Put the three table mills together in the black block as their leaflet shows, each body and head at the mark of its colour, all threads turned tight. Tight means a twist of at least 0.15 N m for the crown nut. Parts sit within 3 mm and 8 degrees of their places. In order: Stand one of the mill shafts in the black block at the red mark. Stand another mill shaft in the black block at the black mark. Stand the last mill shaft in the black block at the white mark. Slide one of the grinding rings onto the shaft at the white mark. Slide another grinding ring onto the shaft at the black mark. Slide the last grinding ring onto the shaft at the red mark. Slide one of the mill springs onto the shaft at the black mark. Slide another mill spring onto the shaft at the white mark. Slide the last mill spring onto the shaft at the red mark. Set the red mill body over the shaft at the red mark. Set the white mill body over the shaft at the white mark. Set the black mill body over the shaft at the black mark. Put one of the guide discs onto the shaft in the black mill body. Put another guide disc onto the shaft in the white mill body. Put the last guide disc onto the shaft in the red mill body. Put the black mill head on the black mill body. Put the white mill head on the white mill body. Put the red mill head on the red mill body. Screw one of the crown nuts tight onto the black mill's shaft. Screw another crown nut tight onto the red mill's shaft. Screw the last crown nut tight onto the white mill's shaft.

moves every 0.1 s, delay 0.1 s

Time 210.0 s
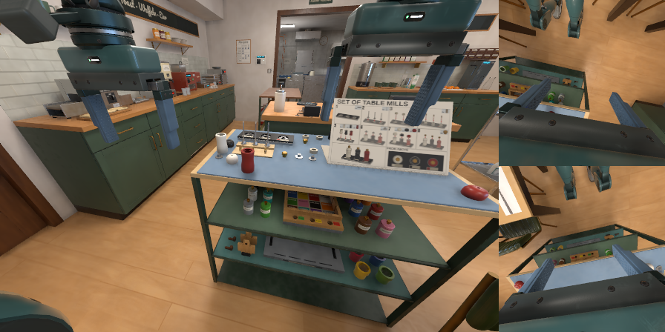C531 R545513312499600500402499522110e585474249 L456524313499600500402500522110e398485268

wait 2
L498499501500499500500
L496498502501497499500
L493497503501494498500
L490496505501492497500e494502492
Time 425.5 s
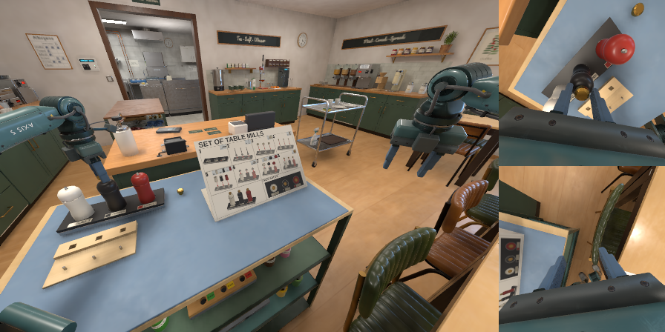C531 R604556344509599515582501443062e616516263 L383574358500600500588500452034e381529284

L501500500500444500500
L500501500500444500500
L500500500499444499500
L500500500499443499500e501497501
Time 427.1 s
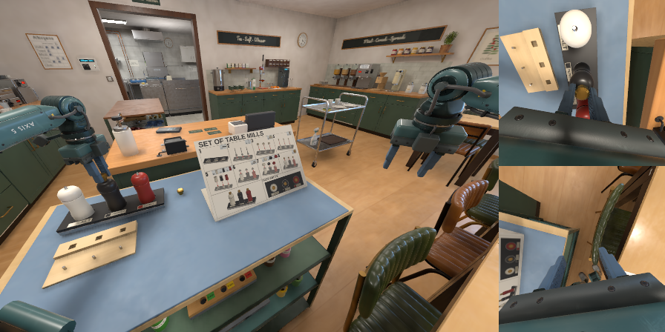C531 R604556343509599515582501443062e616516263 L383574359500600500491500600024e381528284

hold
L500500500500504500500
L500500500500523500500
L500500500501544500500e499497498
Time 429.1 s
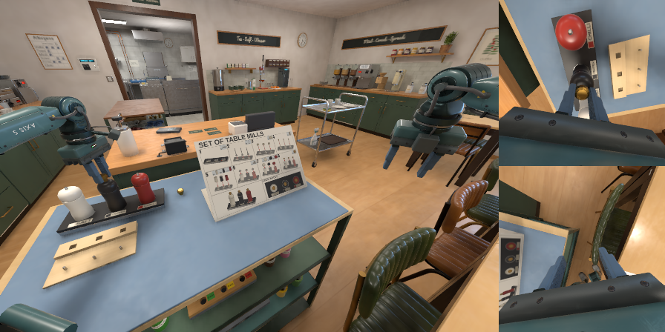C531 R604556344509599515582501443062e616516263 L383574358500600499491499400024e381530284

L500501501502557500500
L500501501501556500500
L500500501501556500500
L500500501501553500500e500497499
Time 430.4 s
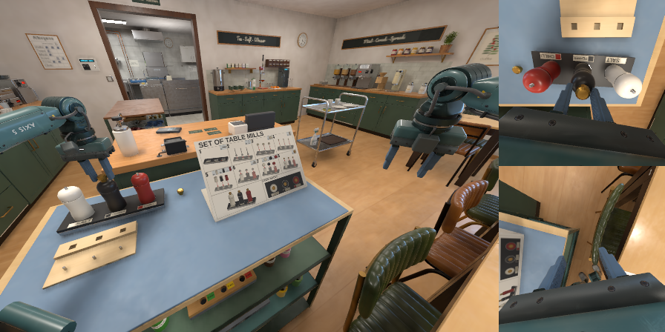C531 R604556343509599515582501443062e616516263 L383574359500600500403500475034e381529284

L500500499500477500500
L500500500500457499500
L500501500500446499500
L500501500499444500500
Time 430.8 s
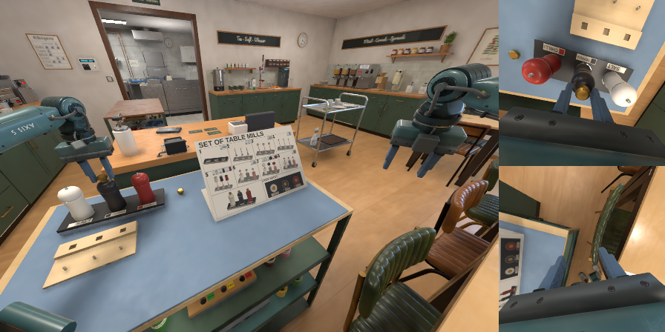C531 R604556343509599515582501443062e616516263 L383574359500600500416500446034e381529284

L500500500499444500500
L500500500500444500500
L500500500500443499500e500496500
L500500500500443499500
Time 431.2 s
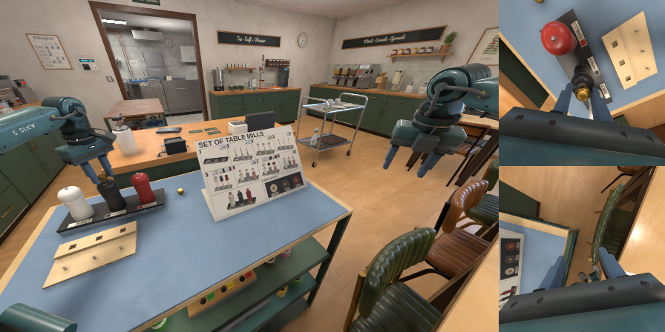C531 R604556343509599515582501443062e616516263 L383574359500600500482500402034e381530284

L500499500499444500500
L500500500499444500500
L500500500500444500500
L500500500500444499500
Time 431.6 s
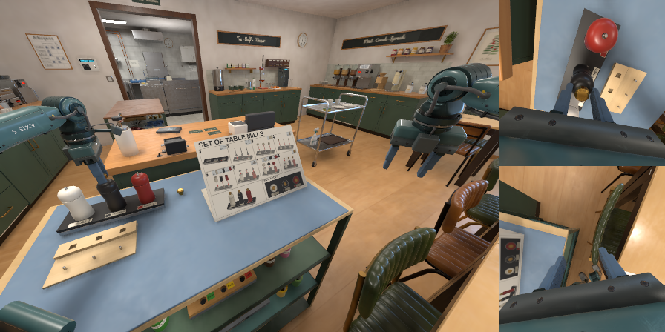C531 R604556343509599515582501443062e616516263 L383574359500600500561500420034e381529284

L500500500500444499500
L500500500499444500500
L500500500499443500500e501496501
L500500500499443500500
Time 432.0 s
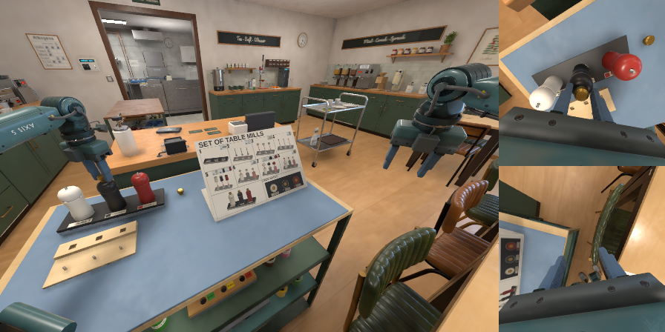C531 R604556343509599515582501443062e616516263 L383574359500600500600500491034e381529284

L500500500500444499500
L500501500500444500500
L500500500499444500500
L500500500499444500500
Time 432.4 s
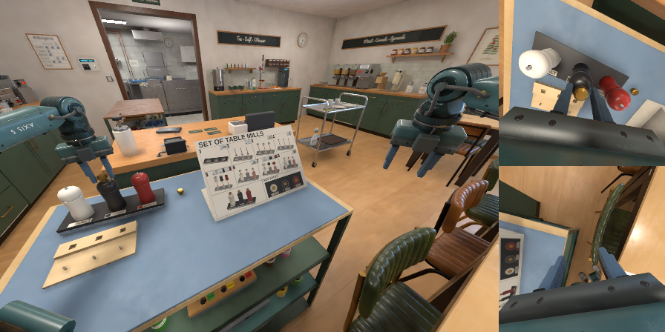C531 R604556343509599515582501443062e616516263 L383574359500600500574500567034e381529284

L500500500500444499500
L500500500500447499500e500496500
L500500500500466500500
hold
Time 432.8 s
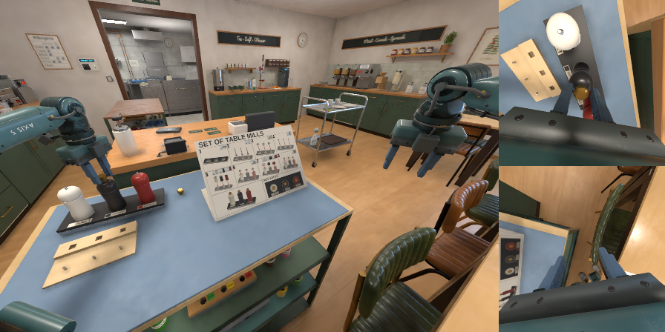C531 R604556343509599515582501443062e616516263 L383574359500600500503500600034e381528284

hold
L500500500499500500466
hold
hold
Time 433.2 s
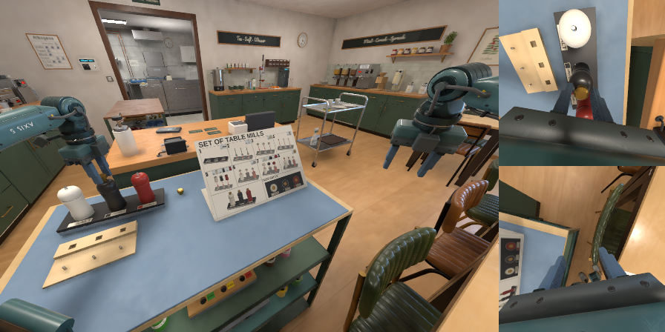C531 R604556343509599515582501443062e616516263 L383574359500600500492500600031e381528284

hold
L500500500500504500500
L500500500501523500500
L500500500501544500500
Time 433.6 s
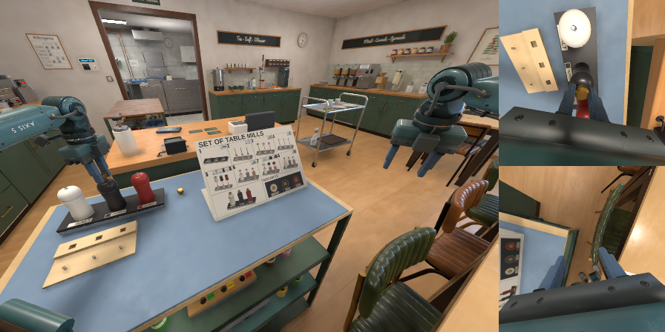C531 R604556344509599515582501443062e616516263 L383574359500600500494500600024e381527284

L500500500501554500500
L500500500501556500500
L500500501501556500500
L500500501501557501500
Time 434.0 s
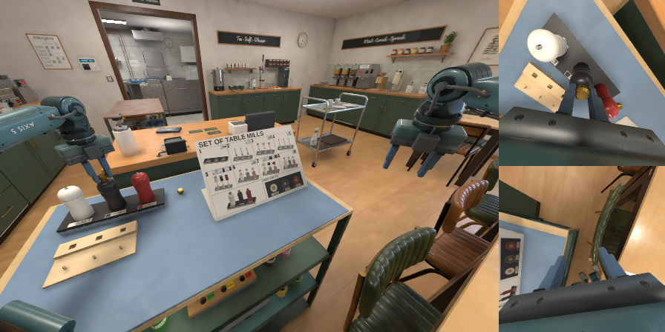C531 R604556344509599515582501443062e616516263 L383574358500600499561500580024e381528284

L500500501501557501500e500498499
L500500500501557500500
L500500500501556500500
L500500500501556500500
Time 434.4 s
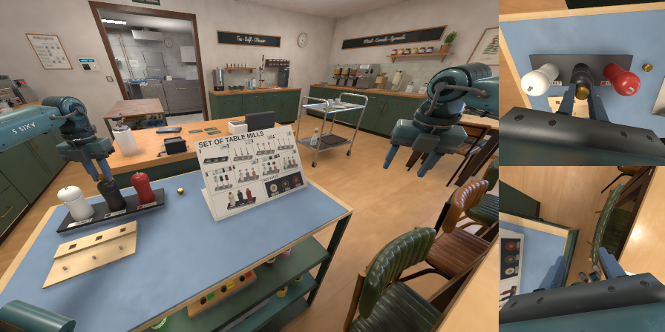C531 R604556344509599515582501443062e616516263 L383574358500600499600500509024e381528284

L500500501501556500500
L500500501501557500500
L500500501501557500500e500498499
L500500500501556500500
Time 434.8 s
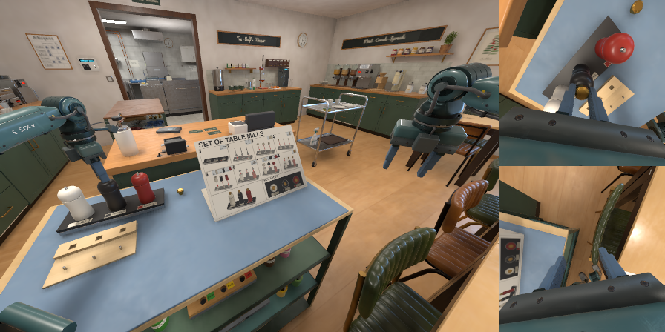C531 R604556343509599515582501443062e616516263 L383574358500600499574500433024e381529284

L500500501501556501500
L500500501501557501500
L500500501501557500500
L500500501502556500500
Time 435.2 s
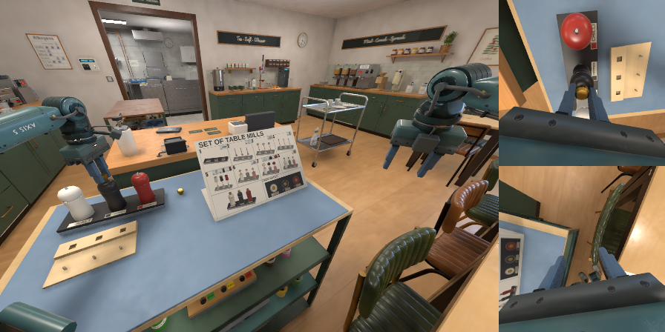C531 R604556343509599515582501443062e616516263 L383574358500600499500499400024e381529284

L500500501502556500500e499498498
L500500501502556500500
L500500501501556500500
L500500500501553500500
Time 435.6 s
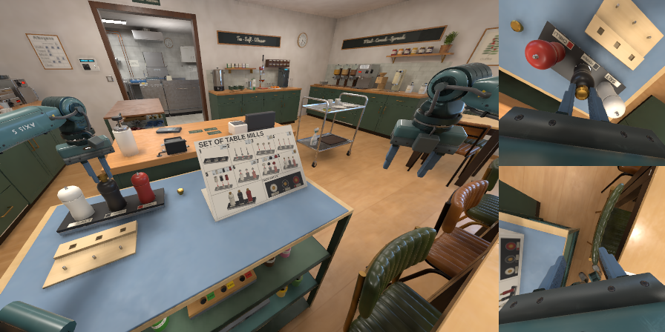C531 R605556343509599515582501443062e616516263 L383574359500600500427499432024e381529284

L500500500501534500500
hold
L500500501500502500500
hold
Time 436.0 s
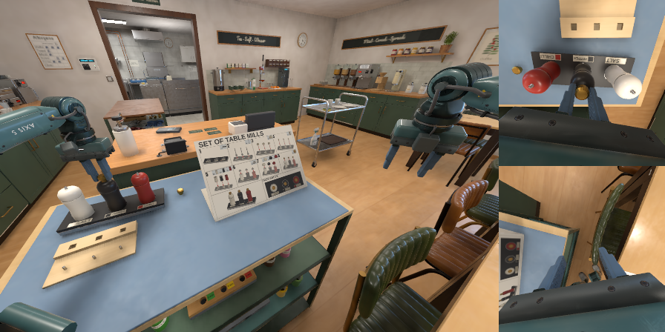C531 R604556343509599515582501443062e616516263 L383574358500600500403500476024e381529284

hold
L500500500501500500510
hold
hold
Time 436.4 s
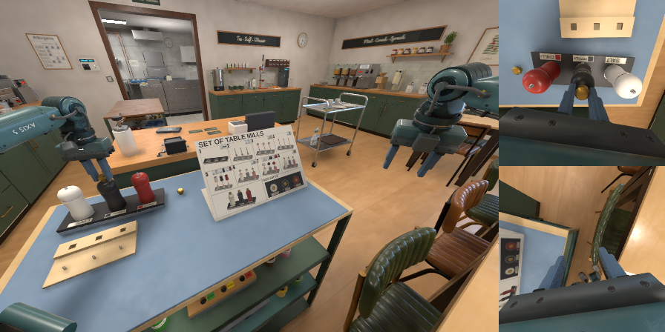C531 R604556343509599515582501443062e616516263 L383574359500600500403500476029e381529284

hold
L500500500500496500500
L500500500500477500500
L500500500499456499500
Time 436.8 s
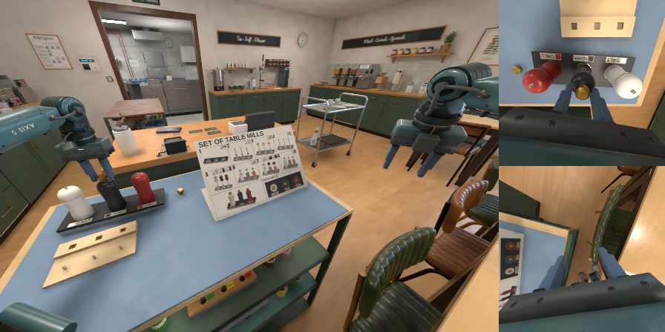C531 R604556343509599515582501443062e616516263 L383574359500600500403500474034e381529284

L500501499499446499500
L500501500499444500500e500498498
L500500500500444500500
L500499500500444500500
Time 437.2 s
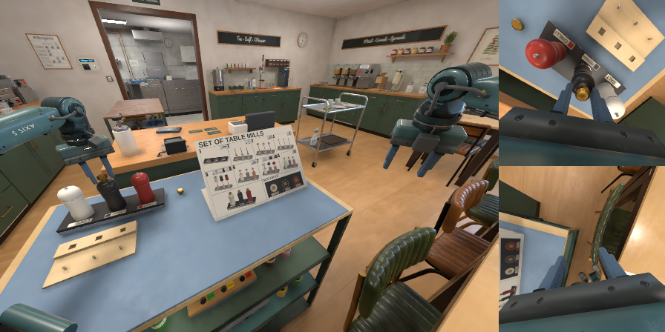C531 R604556343509599515582501443062e616516263 L383575358500600500444500417034e381530284

L500500500499443499500
L500500500499443499500
L500500500500444500500e500497499
L500500500500444500500
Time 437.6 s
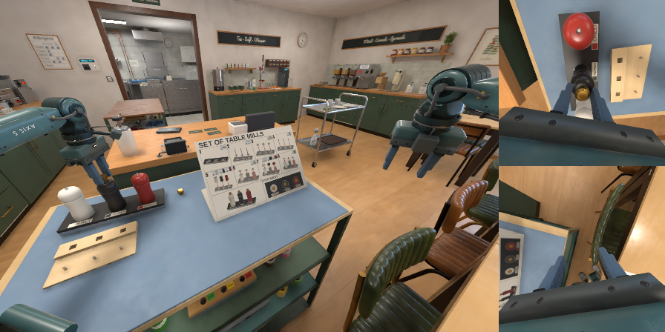C531 R604556343509599515582501443062e616516263 L383575359500600500524500403034e381530284

L500499500500444500500
L500500500499444499500
L500501500499443499500
L500500500499443500500
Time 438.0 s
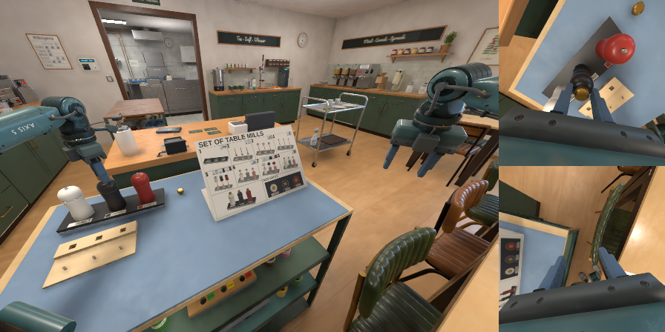C531 R604556343509599515582501443062e616516263 L383574359500600500587500451034e381529284

L500500500499444500500e500498498
L501500500500444500500
L500500500500444500500
L500500500500444500500
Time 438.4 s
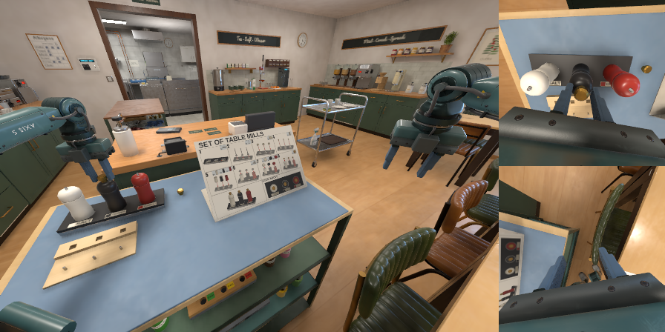C531 R604556344509599515582501443062e616516263 L383575359500600500595500531034e381529284

L500500500499443499500
L500500500499443499500e501497500
L500500500499444500500
L500500500500448500500
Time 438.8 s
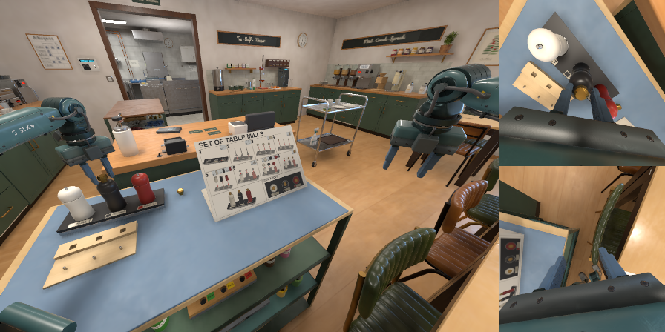C531 R605556343509599515582501443062e616516263 L383575359500600500541500591034e381529284

L500500500500467500500
L499500500500487500500
hold
L500500500500500500466
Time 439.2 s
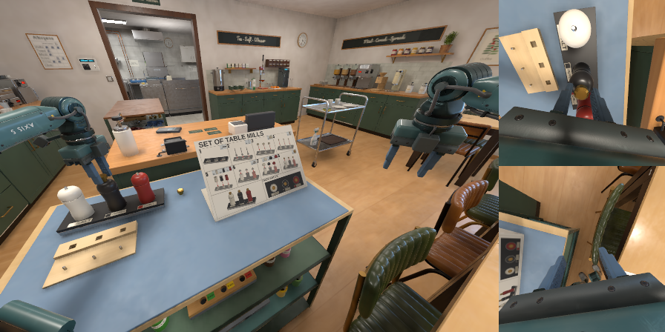C531 R604556343509599515582501443062e616516263 L383574359500600500492500600034e381528284

hold
hold
hold
L500500500500504500500
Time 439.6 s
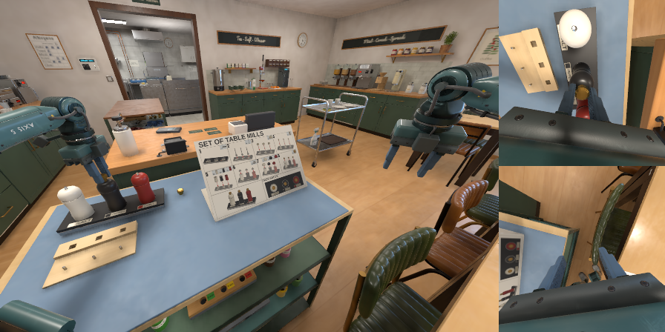C531 R604556343509599515582501443062e616516263 L383574359500600500492500600024e381528284

L500500500500523500500
L500500500500544500500
L500500500500554500500
L500500500501556501500e500497501
